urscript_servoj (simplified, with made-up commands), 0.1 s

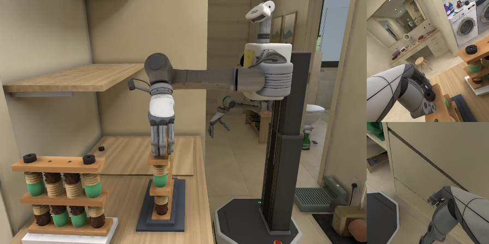R joints -34 17 -26 140 -3 -89 20, 222 -246 792, -38 0 -93, 93 2 -38, 104, tips 9 -10 133, 25 112 135, 7 113 135, -11 113 131. L joints 32 86 -31 91 54 -102 109, 528 731 1118, 1 0 -100, 17 -99 0, 33, tips 15 -26 134, 25 -75 136, 7 -75 136, -12 -75 131. Torso joints 807. Base. Camera 446 1361 1400, 2 -95 -31, -100 -2 -1
right: servoj([-0.5906, 0.2960, -0.4469, 2.4431, -0.0529, -1.5450, 0.3481])
right: rq_move(0)
right: set_thumb([0.009, -0.010, 0.133])
right: set_index([0.025, 0.112, 0.135])
right: set_middle([0.007, 0.113, 0.135])
right: set_ring([-0.011, 0.113, 0.131])
left: servoj([0.5608, 1.5005, -0.5476, 1.5963, 0.9413, -1.7842, 1.8974])
left: rq_move(174)
left: set_thumb([0.015, -0.026, 0.134])
left: set_index([0.025, -0.075, 0.136])
left: set_middle([0.007, -0.075, 0.136])
left: set_ring([-0.012, -0.075, 0.131])
set_torso([0.807])
set_base([0.000, 0.000, 0.0000])

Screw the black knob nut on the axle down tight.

right: servoj([-0.5897, 0.2959, -0.4465, 2.4426, -0.0520, -1.5457, 0.3481])
left: servoj([0.5492, 1.5110, -0.5428, 1.6074, 0.9436, -1.7607, 1.8735])
left: rq_move(182)
left: set_thumb([0.015, -0.027, 0.135])
left: set_index([0.025, -0.071, 0.136])
left: set_middle([0.007, -0.072, 0.136])
left: set_ring([-0.012, -0.073, 0.131])
set_base([0.000, 0.000, 0.0002])
